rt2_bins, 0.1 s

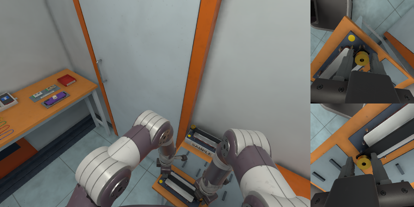R 252 -203 72, -2 0 -100, 86 52 -1, 38. L 367 -32 72, 0 0 -100, 100 -3 0, 38. Base. Camera 24 3 904, 72 4 -69, 5 -100 0

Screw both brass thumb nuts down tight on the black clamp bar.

0 127 128 128 128 129 168 151 128 127 128 128 128 168 151 128 128 128
